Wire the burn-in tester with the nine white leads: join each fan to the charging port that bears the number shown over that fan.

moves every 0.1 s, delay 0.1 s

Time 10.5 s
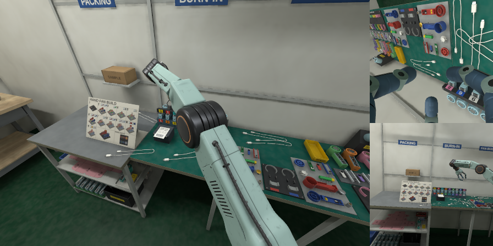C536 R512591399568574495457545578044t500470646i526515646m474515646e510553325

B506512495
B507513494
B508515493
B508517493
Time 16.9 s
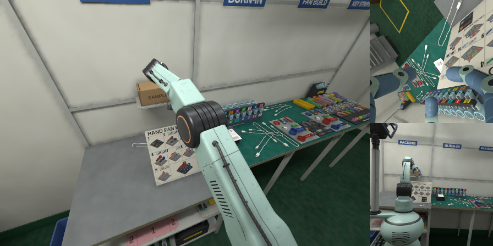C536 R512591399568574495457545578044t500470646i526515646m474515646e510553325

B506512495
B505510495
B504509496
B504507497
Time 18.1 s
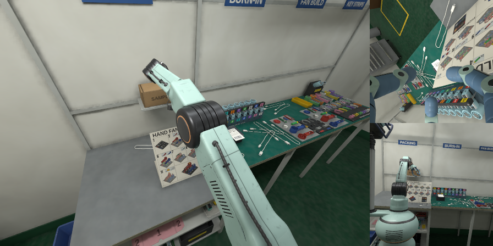C536 R512590399567574495457545578044t500470646i526515646m474515646e509553325

B522529488
B524532487
B525533486
B524531487
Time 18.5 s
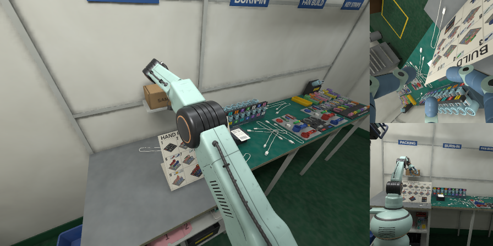C536 R512591399568574495457545578044t500470646i526515646m474515646e511553324

B521528488
B518524490
B514518492
B508511495
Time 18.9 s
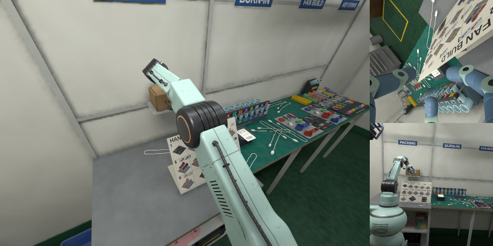C536 R512591399568573495457545578044t500470646i526515646m474515646e511553324

hold
hold
hold
hold
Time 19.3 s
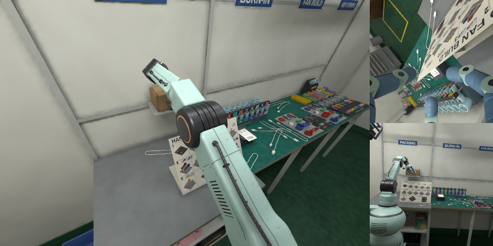C536 R512591399568574495457545578044t500470646i526515646m474515646e509553325

hold
hold
hold
R500507502
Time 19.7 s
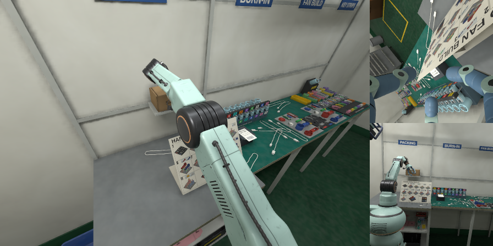C536 R512591399568573495457545578044t500470646i526515646m474515646e509553325

R499515505500501500500
R499524509500502500500
R500530511500503500500
R503533509500503499500
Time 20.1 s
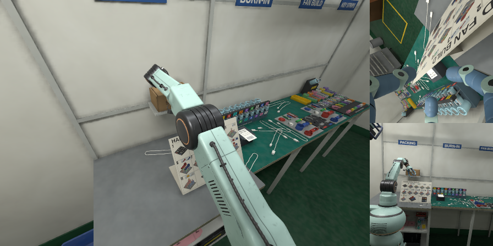C536 R512598401568573493458545579044t500470646i526515646m474515646e509556327

R506530507
R508522503
R508514501
R505506500
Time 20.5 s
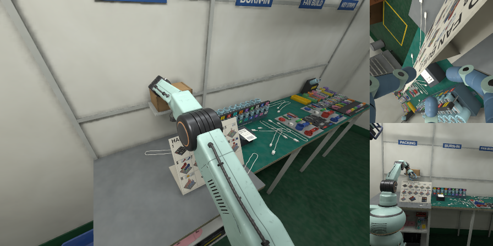C536 R515610404568573492461546580044t500470646i526515646m474515646e509561330

hold
hold
R504504499
R508509498
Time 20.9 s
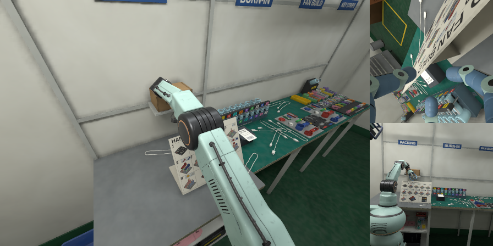C536 R516611404568573492460545580044t500470646i526515646m474515646e510560330

R513514497
R516517496500499500500
R518519496
R516517497500499500500
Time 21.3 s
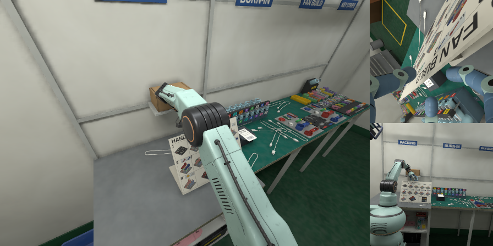C536 R522617402568573493460546579044t500470646i526515646m474515646e512556328

R512513498
R508508498500499501500
R504504499
hold
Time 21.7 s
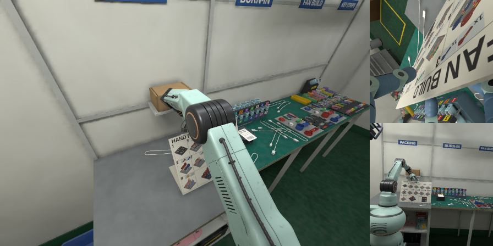C536 R526622401568573493459545579044t500470646i526515646m474515646e515553327

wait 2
Rt500504500i496498500m504498500
hold
Rt500504500
Rt500504500i496498500m504498500
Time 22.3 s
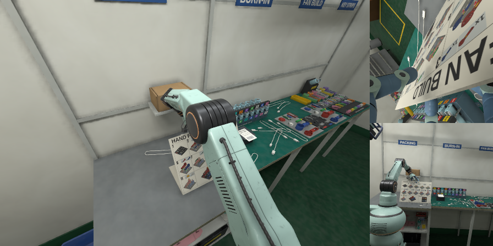C536 R526623401568573493459545579039t500473646i524514646m476514646e515552327

Rt500504500i497498500m503498500
Rt500504500i496498500m503498500
Rt500504500i496498500m504498500
Rt500504500i496498500m504498500
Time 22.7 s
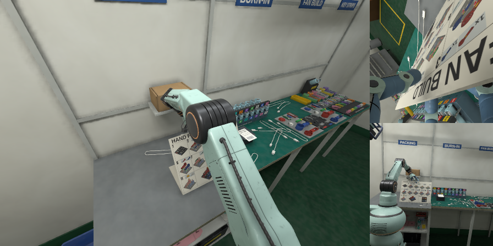C536 R526623401568573493459545579030t500477646i520512646m480512646e515552327

Rt500504500i496498500m504498500
Rt500504500i496498500m504498500
Rt500504500i496498500m504498500
Rt500504500i496498500m504498500
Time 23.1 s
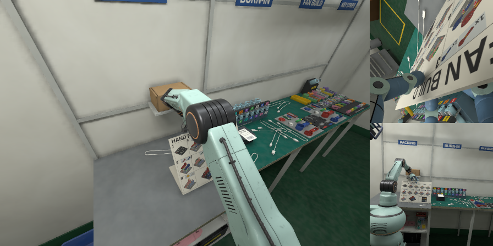C536 R526623401568573493459545579020t500482646i516509646m484510646e515552327

Rt500499500i496497500m504497500
Ri496497500m504497500
Ri496497500m504497500
Ri496498500m504498500
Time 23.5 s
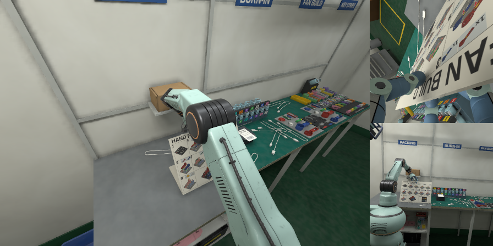C536 R526623401568573493459545579013t500482647i511507647m489507647e515552327

Ri496498500m504498500
Ri496498500m504498500
Ri496497500m504497500
Rt500504499i496497498m504497498
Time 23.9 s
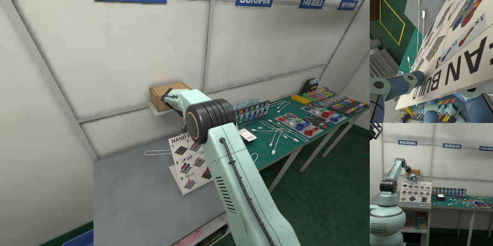C536 R526623401568573493459545579007t500482647i507504647m493504647e515552327

Rt500514494i484491489m516491489
Rt500505500i497499499m503499499
Rt500508496i486494492m514494492
Rt500518489i473487479m527487479
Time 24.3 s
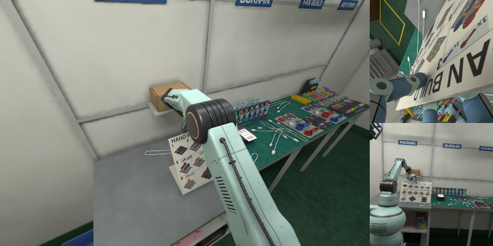C536 R526623401568573493459545579001t500486646i506501646m494501646e515552327

Rt500527481i464481464m536481464
hold
hold
hold
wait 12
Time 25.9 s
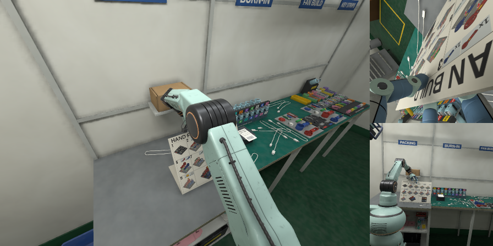C536 R526623401568573493459545579000t500488644i505500646m495501646e515552327

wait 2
R500498500
R500494500
R500488499
R500483499
R499478499i465482465
